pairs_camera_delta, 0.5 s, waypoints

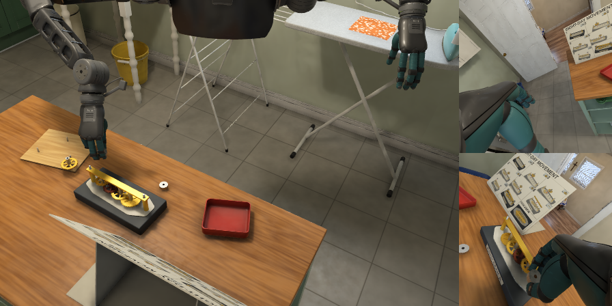R -367 -6 1134, -3 73 68, 2 68 -73, 18, tips 15 31 123, 23 64 125, 6 64 125, -11 43 56. L 434 -211 1026, -3 73 68, 3 -68 73, 96, tips 15 12 123, 21 -106 124, 4 -106 125, -13 -107 122. Base. Camera 906, 3 -73 -68

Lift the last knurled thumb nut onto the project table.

R: position x=+49 y=+4 z=+71 rotation rx=-0.4 ry=+0.2 rz=+0.1 grip=-14 thumb thumb_x=+2 thumb_y=+15 thumb_z=-5 index index_x=-1 index_y=-8 index_z=-2 middle middle_x=+0 middle_y=-8 middle_z=-4 ring ring_x=+0 ring_y=+0 ring_z=+0 | L: position x=+0 y=+1 z=+0 | base forward=+0 left=-1 turn_left=+0.0
